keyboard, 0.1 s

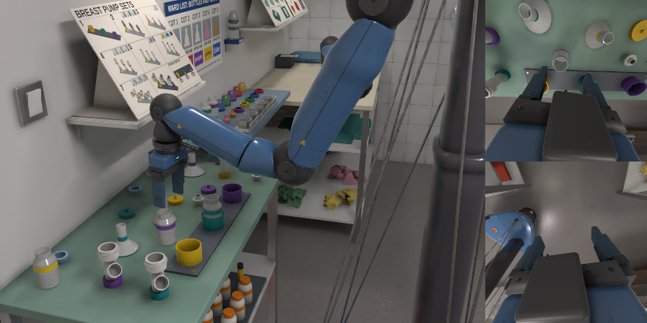R 317 529 1804, 0 100 0, 30 0 95, 94. L -195 538 1076, -6 100 3, 43 -1 90, 70. Base. Camera 1485, -1 39 92, 100 2 0

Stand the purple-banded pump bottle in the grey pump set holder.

L> a3 f5 s1
